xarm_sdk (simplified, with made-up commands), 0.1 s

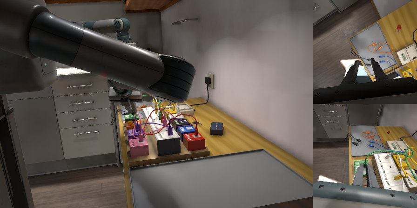R 397 195 87, 18 69 -71, 97 -26 0, 11. L 397 491 213, -1 0 -100, 94 -35 -1, 46. Base. Camera 334 -862 400, 16 95 -26, 98 -18 -6
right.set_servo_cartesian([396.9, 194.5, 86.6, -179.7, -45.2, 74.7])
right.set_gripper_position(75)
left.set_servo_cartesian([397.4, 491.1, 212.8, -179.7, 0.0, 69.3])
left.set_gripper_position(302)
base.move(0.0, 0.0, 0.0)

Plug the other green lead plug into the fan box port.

right.set_servo_cartesian([396.4, 193.9, 77.8, -179.7, -45.0, 74.7])
right.set_gripper_position(2)
left.set_servo_cartesian([397.5, 491.2, 212.7, -179.7, 0.0, 69.3])
base.move(0.0, -0.1, 0.0)
